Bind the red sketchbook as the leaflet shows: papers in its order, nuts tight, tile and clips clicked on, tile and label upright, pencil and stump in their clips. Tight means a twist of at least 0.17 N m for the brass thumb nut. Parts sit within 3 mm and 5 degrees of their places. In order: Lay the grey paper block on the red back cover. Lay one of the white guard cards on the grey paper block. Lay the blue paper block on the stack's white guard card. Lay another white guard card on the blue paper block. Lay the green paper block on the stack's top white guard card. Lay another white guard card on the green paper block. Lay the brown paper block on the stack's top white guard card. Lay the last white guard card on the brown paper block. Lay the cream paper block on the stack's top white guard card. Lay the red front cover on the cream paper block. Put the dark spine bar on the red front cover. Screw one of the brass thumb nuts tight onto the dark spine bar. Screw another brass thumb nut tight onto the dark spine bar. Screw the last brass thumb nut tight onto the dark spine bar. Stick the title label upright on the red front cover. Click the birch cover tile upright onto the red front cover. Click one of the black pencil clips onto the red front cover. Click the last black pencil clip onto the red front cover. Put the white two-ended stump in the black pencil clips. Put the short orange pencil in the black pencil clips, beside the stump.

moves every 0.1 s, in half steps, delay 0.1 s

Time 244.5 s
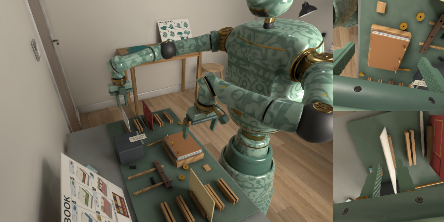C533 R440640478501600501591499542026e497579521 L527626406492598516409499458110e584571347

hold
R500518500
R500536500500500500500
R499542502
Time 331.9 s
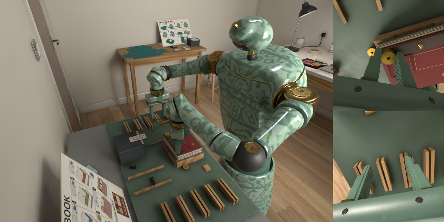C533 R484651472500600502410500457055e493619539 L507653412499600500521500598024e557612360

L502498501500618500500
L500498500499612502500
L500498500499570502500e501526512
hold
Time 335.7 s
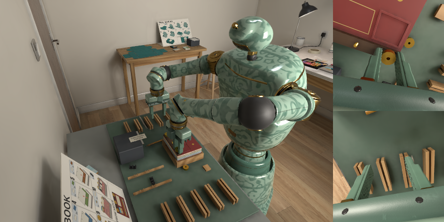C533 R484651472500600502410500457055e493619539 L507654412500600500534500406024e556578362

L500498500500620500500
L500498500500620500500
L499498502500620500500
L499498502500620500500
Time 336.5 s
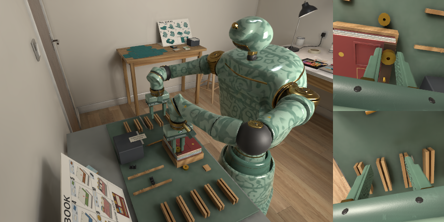C533 R484651472500600502410500457055e493619539 L507654412500600499403500476024e556593359

L501498503500618500500
L501498503499620502500
L502498501499620502500
L502498501500620500500
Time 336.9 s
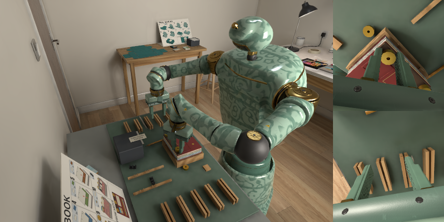C533 R484652472500600502410500457055e493619539 L507654412499600500428500570024e556603358

L502498501500618500500
L502498501500618500500e500542509
L502498501500620500500
L502498501500618500500
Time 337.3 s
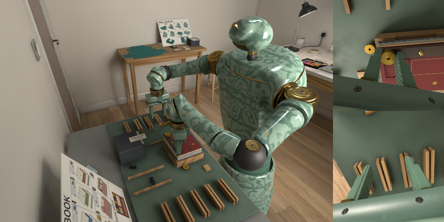C533 R484652472500600502410500457055e493619539 L507654412499600500499500600024e557609359

L500498500499618502500
L500500500499618502500
L500498500497612501500e501538516
L501500498497570501500
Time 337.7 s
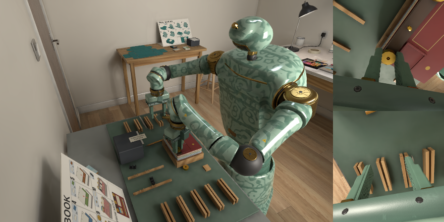C533 R484651472500600502410500457055e493619539 L507654412499600501577500564022e557617362

hold
L500498500500486500500
hold
hold
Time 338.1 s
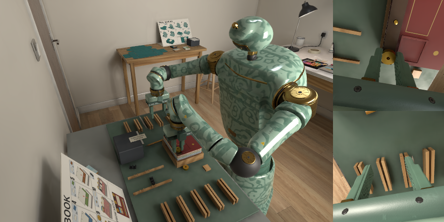C533 R484651472500600502410500457055e493619539 L507654412500600500590500543023e557620363

hold
hold
L502498501500508500500
L500498500500518500500
L500498500500516500500
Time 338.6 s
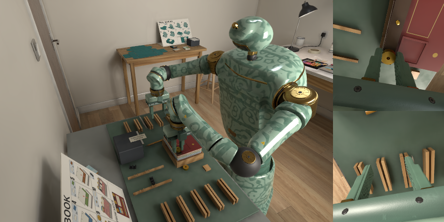C533 R484651472500600502410500457055e493619539 L507654412500600500591500542022e557620363

hold
hold
L502498501500500500512
L502496501500498500500
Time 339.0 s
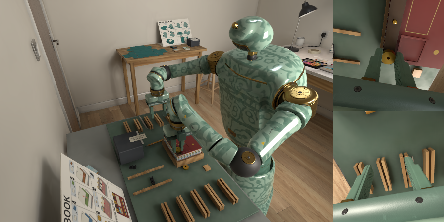C533 R484651472500600502410500457055e493619539 L507654412500600500593500537022e557620363

L502488501
L504478497500496500516
L511480486500474500500
L519488474500448500500
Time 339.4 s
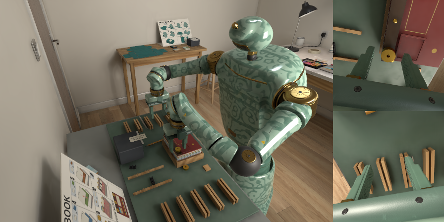C533 R484652472500600502410500457055e493619539 L507651412500600500592500539050e556618363

L526494459500426500500
L532498451500412500500
L534498448502406501500e546478451
L534498448502404501500e549480455
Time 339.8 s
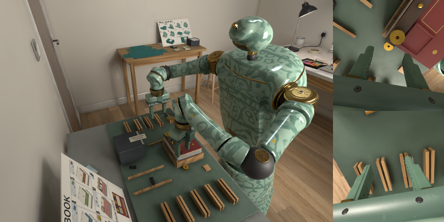C533 R484652472500600502410500457055e493619539 L512650404499600500561500579050e563612354

L533500449501406498500
R503496499 L533498449501406498500
R506484492 L534496448501404498500
R513474477 L534496448501404498500
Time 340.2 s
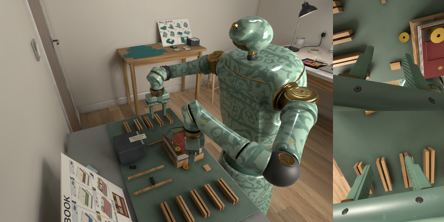C533 R484651472500600502410500457055e492618539 L519650392499600501494499600050e574606344

R524480450 L533494449501406498500
R537492423 L534490448501406498500
R546498405 L534488448499406497500
R550498397 L534488448499404497500
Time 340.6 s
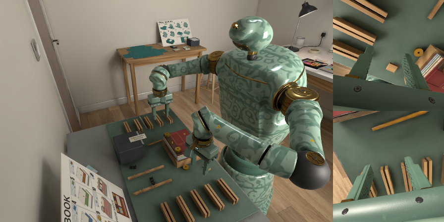C533 R491648458499600502410500457055e489614524 L527648379499600501423499564050e588598336

R550498397498500499500 L533490449500406500500
R550498397e511502394 L533490449500406500500
R550498397e520504394 L532490451500410500500
R548500397e528500396 L530490457499420497500
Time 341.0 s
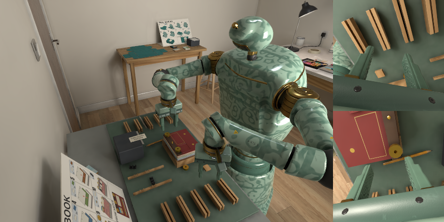C533 R500648439500600502409501458055e489613507 L534647370499600501400499507050e597595333

R550498397e534498397 L522490468499438497500
R549500399498500499500e543502401 L515494478500458500500
R545512402 L508498488500478500500
R541528411
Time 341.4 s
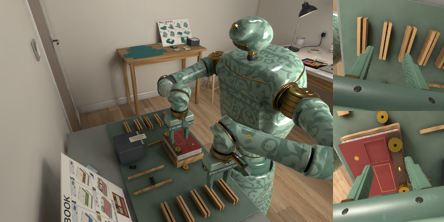C533 R510648417500600503409501458055e497612484 L538645362500600500408500460050e605592332

R528552442
R510570474
R501566494
R500548500
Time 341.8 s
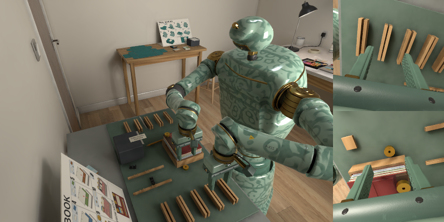C533 R516658404500600503410501457055e507620472 L539645361500600500410500457050e605592332

R499524502
hold
hold
R502500501
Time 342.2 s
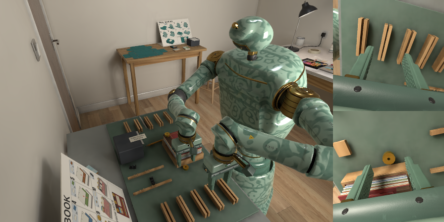C533 R516664404500600502410501457055e508625473 L539645361500600500410500457050e605592332

hold
hold
hold
R502500501
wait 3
R500516500500500500482
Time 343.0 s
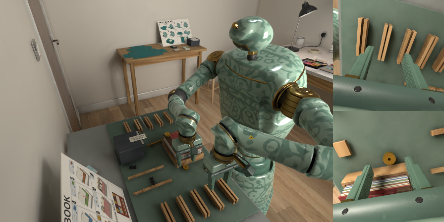C533 R516665404500600502410500457055e509625473 L539645361500600500410500457050e605592332

R498534499
R500538500
R500534500
R500520500
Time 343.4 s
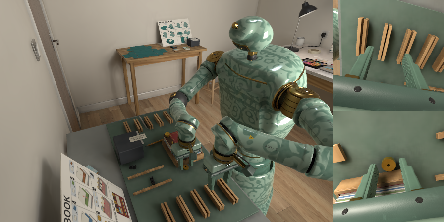C533 R516671403500600502410501457037e510629474 L539645361500600500410500457050e605592332

R500506500499502502463
hold
R502498501500500500500
hold
R502494501
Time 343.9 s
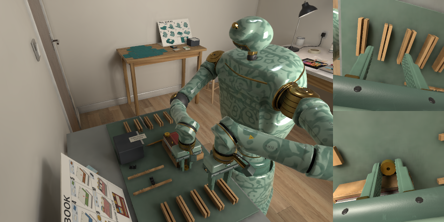C533 R516673403499600502409500458024e511631474 L539645361500600500410500457050e605592332

R501478503
R501456503
R502430501
R501412503
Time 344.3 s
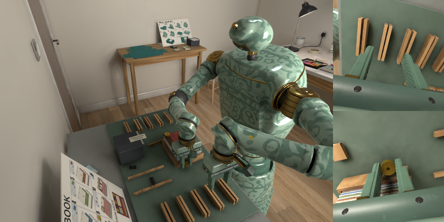C533 R516664403499600502409500458024e508625473 L539645361500600500410500457050e605592332

R494404513500506500500
R483412530500512500500
R466444557501524498500
R451478578501536498500e449480573
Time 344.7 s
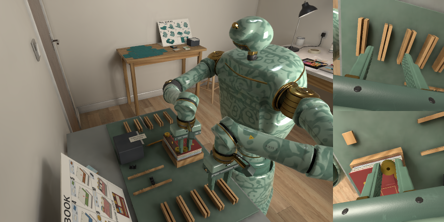C533 R513648408498600501407499464024e503613475 L539645361500600500410500457050e605592332

R448496584501538498500e454492580 L499498502
R453502575503534499500e466496575
R470512548502522501500
R488524521500510500500
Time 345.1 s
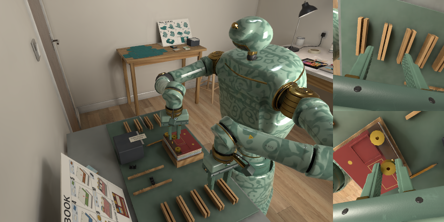C533 R503648424499600501401499490024e493611493 L539645362500600500410500457050e605592332

R495520506500504500500
hold
hold
hold
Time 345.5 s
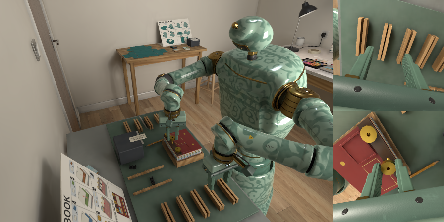C533 R502651425499600501400500492024e493613494 L539645361500600500410500457050e605592332

R501508498502500501500
R499514497
R499512497
R498508499
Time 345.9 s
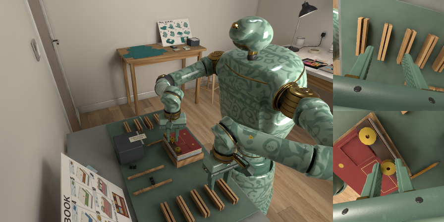C533 R502653425499600502400499491024e493614494 L539645361500600500410500457050e605592332

R500506500
hold
R503502499
R502500501
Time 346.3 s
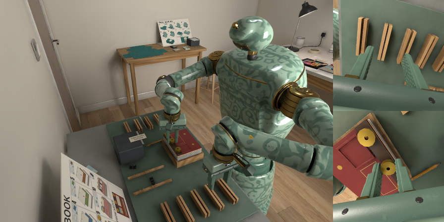C533 R502654425499600502400499492024e494615494 L539645362500600500410500457050e605592332

hold
R501498503
R501502503
R500504500
hold
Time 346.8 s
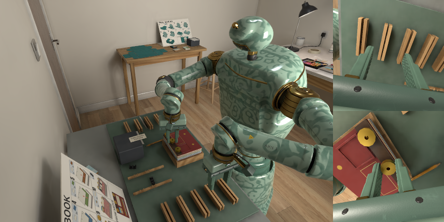C533 R502654425499600502400499492024e494616494 L539645361500600500410500457050e605592332

hold
hold
R500500500499524502500
R500502500499570502500
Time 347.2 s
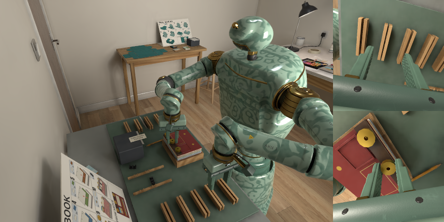C533 R502655425499600502400500494024e494616494 L539645362500600500410500457050e605592332

R500502500499602502500
R500502500499610502500
R500502500500612500500
R500502500500612500500e495470502
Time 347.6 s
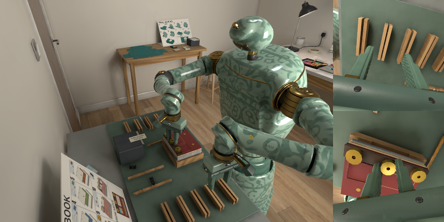C533 R502655425499600502429498571024e491608495 L539645362500600500410500457050e605592332

R502502501499612502500
R502502501499612502500
R502502501500612500500
R502502501500612500500
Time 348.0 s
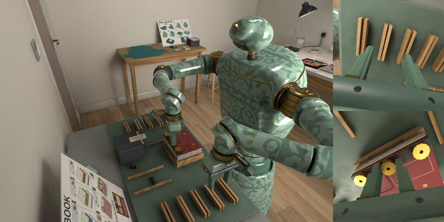C533 R502655425498600502496498600024e491602496 L539645361500600500410500457050e605592332

R502502501500612500500
R504502502498612499500
R504502502498610499500
R504502502500612500500
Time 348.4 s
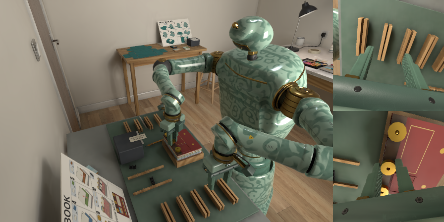C533 R502655425499600502579500562024e491592495 L539645361500600500410500457050e605592332

R505502503500612500500
R506502501500612500500 L502498501
R506504501498612499500
R506504501498612499500
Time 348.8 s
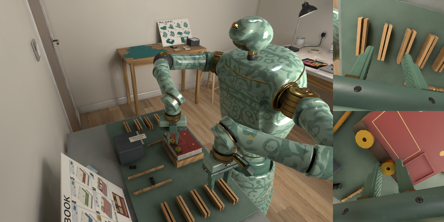C533 R501655425498600502600502492024e492585494 L539645362500600500410500457050e605592332

R506504501500610500500
R507504499501612498500
R507504499499610497500
R509504500498610499500
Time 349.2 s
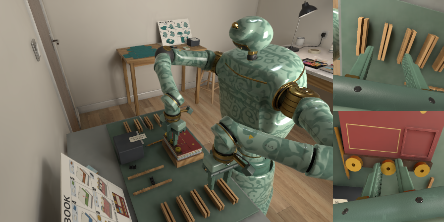C533 R501655425498600503560503420024e494577492 L539645362500600500410500457050e605592332

R510504498498612499500
R510504498498612499500
R510506498499612497500
R510506498499612497500
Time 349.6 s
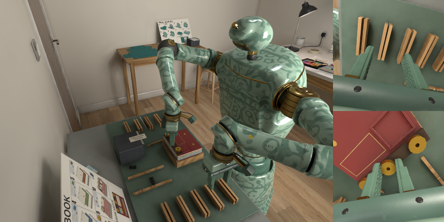C533 R501655425498600502480502402024e498569490 L539645362500600500410500457050e605592332

R509506495498586499500
R509506495500542500500
hold
hold
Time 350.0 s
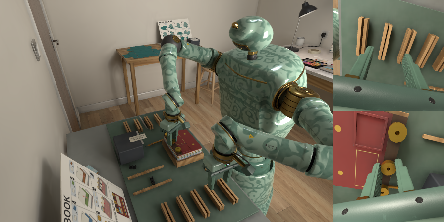C533 R501655425498600503435501424024e502563487 L539645362500600500410500457050e605592332

R509504495499490497510
R508502497499448497500
R504498500501404498500
R500494504500384500500
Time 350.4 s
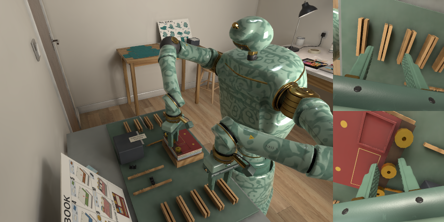C533 R502655425499600503467502406034e499567489 L539645361500600500410500457050e605592332

R499496502500380500500
R500500500501382498500
R500500500501382498500
R499500502500382500500
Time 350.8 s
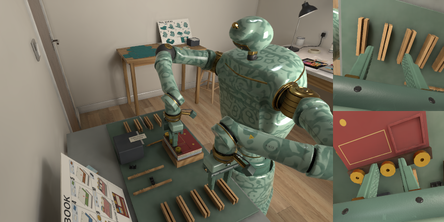C533 R502655425499600503543503410034e495574492 L539645361500600500410500457050e605592332

R501500503500380500500
R502500501502380501500
R500500500502382501500
R500498500500382500500
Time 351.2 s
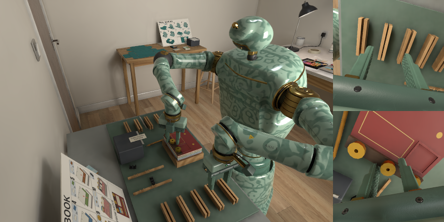C533 R502655425499600503599501488034e492586494 L539645361500600500410500457050e605592332

R499498502500382500500
R499500502500382500500
R500500500500382500500
R500500500502382501500
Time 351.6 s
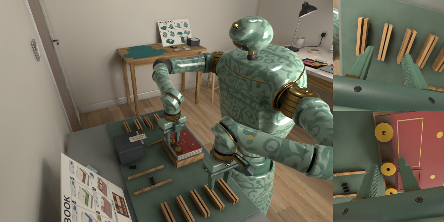C533 R502655425499600502578499562034e491593495 L539645362500600500410500457050e605592332

R501500503501382503500
R502500501500380500500
R499500502500380500500
R499500502500382500500
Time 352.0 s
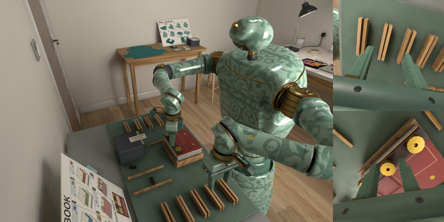C533 R502655425499600502489498599034e491603496 L539645362500600500410500457050e605592332

R502500501502382501500
R502500501502382501500
R500500500500382500500
R499500502500380500500
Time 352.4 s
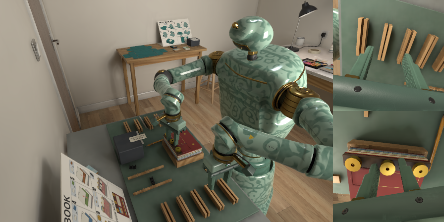C533 R502655425499600503422497563034e492608495 L539645361500600500410500457050e605592332

R499500502502398501466
R502500501500482500500e502510496
R503500499500570500500
R500500500500612500500
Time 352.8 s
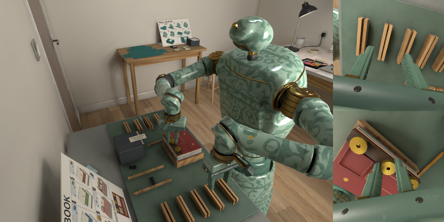C533 R502655425499600503408498538022e492612495 L539645362500600500410500457050e605592332

R500498500499620502500
R500498500499620502500
R500498500499620502500e496466505
R500498500499620502500
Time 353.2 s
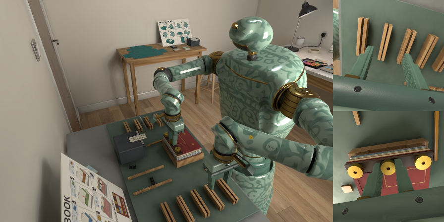C533 R502655425499600503462497592022e491605495 L539645362500600500410500457050e605592332

R500498500499620502500
R502498501500618500500
R502498501498620499500
R502498501497618501500
